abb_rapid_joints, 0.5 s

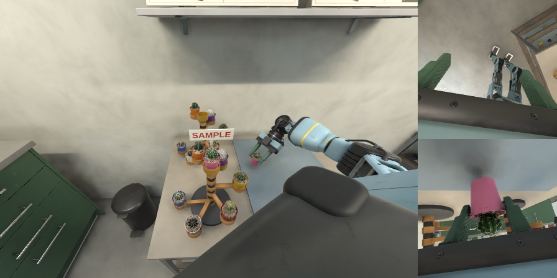R joints 48 67 -34 65 -63 90 74, 424 -491 74, 0 71 -70, -100 0 0, 51. L joints 25 125 14 115 130 -91 43, 334 396 420, 0 0 -100, 26 -97 0, 110. Torso joints 463. Base. Head -32 40. Camera 150 -46 590, 65 -41 -64, -53 -85 0
T_ROB_R: MoveAbsJ [47.9,67.3,-33.7,65.4,-62.7,89.9,74.4], vmax, fine, tool0;
T_ROB_R: g_MoveTo 50.6;
T_ROB_L: MoveAbsJ [25.3,125.3,13.7,114.9,130.2,-91.2,42.9], vmax, fine, tool0;
T_ROB_L: g_MoveTo 110.0;
Set_torso [463.0];
Set_base [0.0,0.0,0.0];
Set_head [-32.1,40.0];

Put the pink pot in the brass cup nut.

T_ROB_R: MoveAbsJ [56.3,71.2,-31.1,80.2,-61.7,84.9,100.9], vmax, fine, tool0;
T_ROB_R: g_MoveTo 37.6;
